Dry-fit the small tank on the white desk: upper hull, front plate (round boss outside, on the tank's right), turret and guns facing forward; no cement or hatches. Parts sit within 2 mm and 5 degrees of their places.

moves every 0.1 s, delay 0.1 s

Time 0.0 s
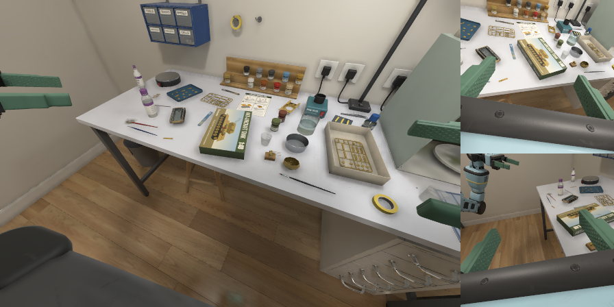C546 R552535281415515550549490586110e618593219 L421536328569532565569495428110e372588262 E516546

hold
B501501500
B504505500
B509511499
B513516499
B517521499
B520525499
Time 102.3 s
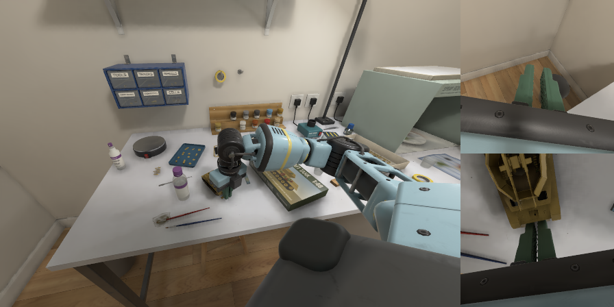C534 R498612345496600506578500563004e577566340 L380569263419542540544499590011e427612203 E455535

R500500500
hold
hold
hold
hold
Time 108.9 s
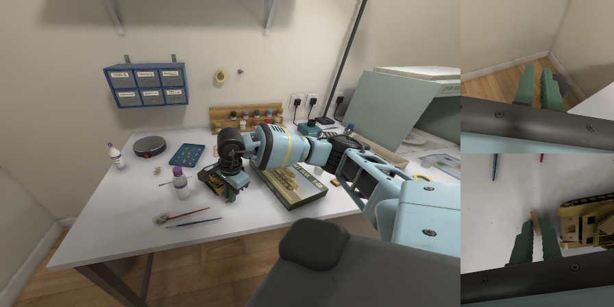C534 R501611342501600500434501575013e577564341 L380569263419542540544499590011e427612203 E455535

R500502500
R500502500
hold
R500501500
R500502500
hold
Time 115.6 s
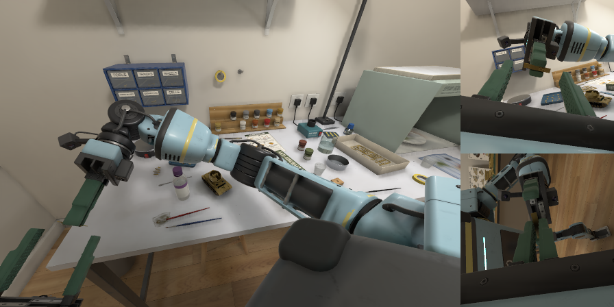C534 R437562288488543411459580544007e515565331 L437562286512457589591540507066e405601165 E455535

L501496508501499501500
L502497507
L501498504
hold
hold
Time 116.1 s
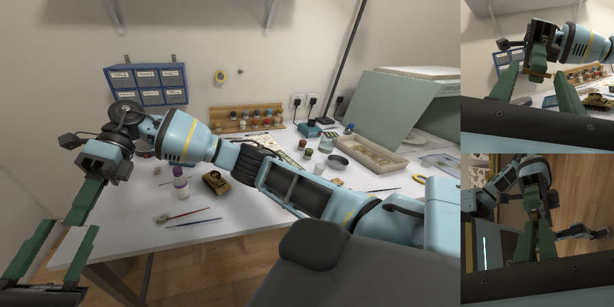C534 R437562288488543411459580544007e515565331 L437561289512456589591541508050e405601169 E455535

L500500500500500500487
hold
hold
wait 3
R500500500500500500509
hold
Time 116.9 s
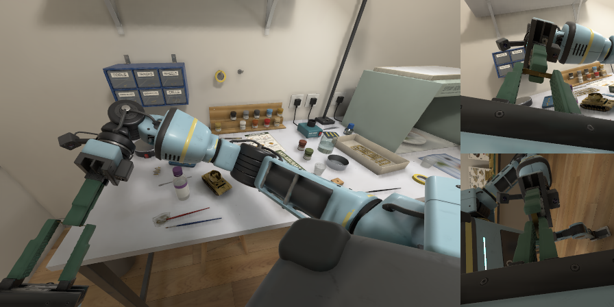C534 R437562288488543411459580544007e515565331 L437561289512456589591541508039e405601169 E455535

hold
hold
R500498504
R501494512
R503491518
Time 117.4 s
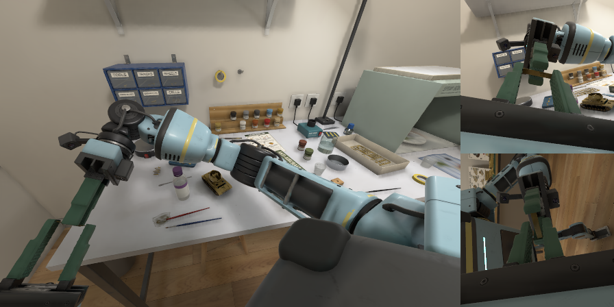C534 R437562289488543411460580544016e515565332 L437561289512456589591541508039e405601169 E455535

R503490521
R502490519
R502493514
R501496508
hold
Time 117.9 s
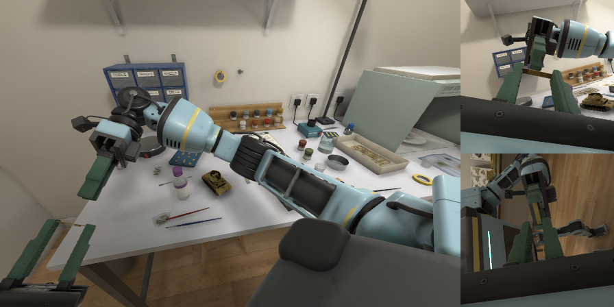C534 R438557299488543411459580544016e515560333 L437561289512456589591541508039e405601169 E455535

R500500501
hold
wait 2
B499497499
B498493497
B498490495
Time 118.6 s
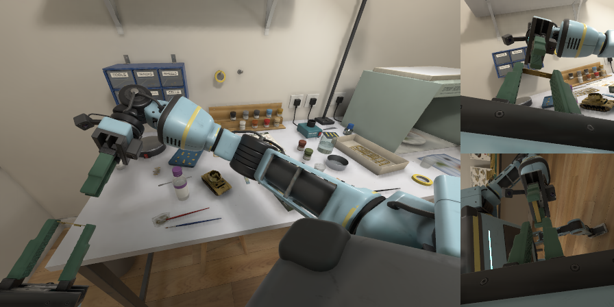C534 R438557300488543411460580544016e514559333 L437561289512456589591541508039e405601169 E455535

B497487494
B496483493
B496480492
B495478490
B494475489
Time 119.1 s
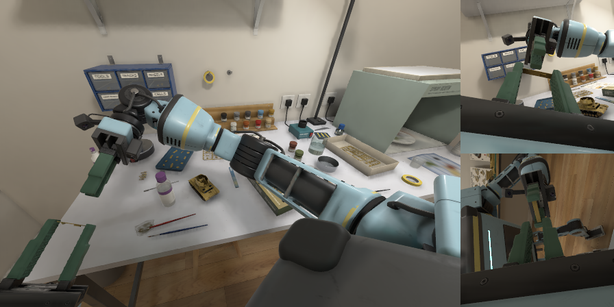C534 R438557299488543411459580544016e513560332 L437561289512456589591541508039e404601168 E455535

B493473488
B493470487
B493468486
R500500500 B492466485
B491465485
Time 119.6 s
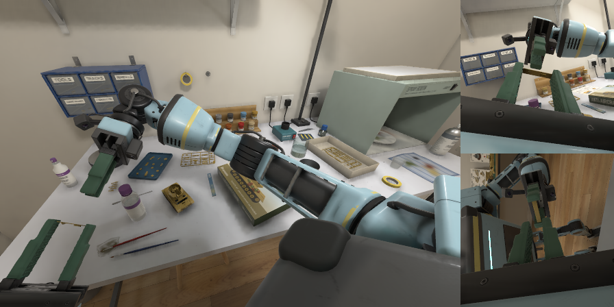C534 R438557299488543411459580544016e512559331 L437561289512456589591541508039e404601167 E455535

B491464484
B491463484
B491462483
B491462483
B491462483
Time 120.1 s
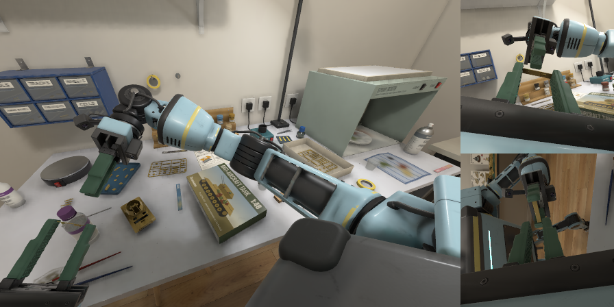C534 R438557299488543411459580544016e512560331 L437561289512456589591541508039e403601167 E455535

B491462483
B491462483
B491462484
B491464485
B492466485
